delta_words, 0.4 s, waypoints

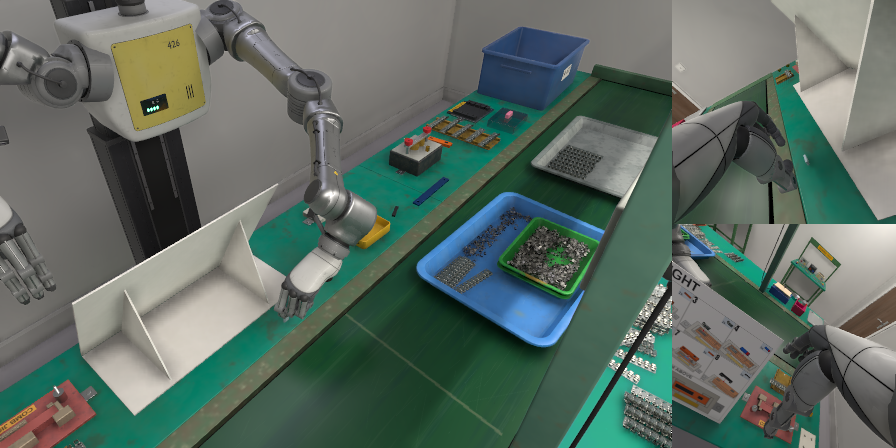R -474 503 522, 0 100 0, 76 0 -65, 104, tips 9 -10 133, 25 112 135, 7 113 135, -11 113 131. L -84 742 649, -21 98 -1, 57 13 81, 13, tips 16 -31 122, 18 -72 124, 7 -47 80, -11 -44 71. Base. Camera 1552, 0 62 78, 100 0 0

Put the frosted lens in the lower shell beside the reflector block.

R right 0 L down 8 near 5 ccw 1 open 1t500500500m500500499r500500500 B500500500
